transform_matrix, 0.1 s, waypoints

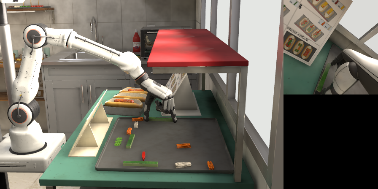R 688 38 24, 1 0 -100, 100 -10 1, 75, tips 20 -1 178, 21 129 181, 9 62 99, -14 57 89, -30 57 80. Base. Camera 720 -1406 540, -8 96 -27, 100 8 -2
matrix: 0.096 0.995 0.010 0.688 0.995 -0.096 -0.001 0.038 0.000 0.010 -1.000 0.024; gripper: 0.075; thumb: 0.020 -0.001 0.178; index: 0.021 0.129 0.181; middle: 0.009 0.062 0.099; ring: -0.014 0.057 0.089; little: -0.030 0.057 0.080
base: 0.000 0.000 0.000

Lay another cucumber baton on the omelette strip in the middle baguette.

matrix: 0.099 0.995 0.013 0.687 0.995 -0.099 -0.001 0.050 0.001 0.013 -1.000 0.022; thumb: 0.021 -0.001 0.178; index: 0.022 0.136 0.179; middle: 0.009 0.062 0.094; ring: -0.014 0.058 0.083; little: -0.030 0.058 0.076
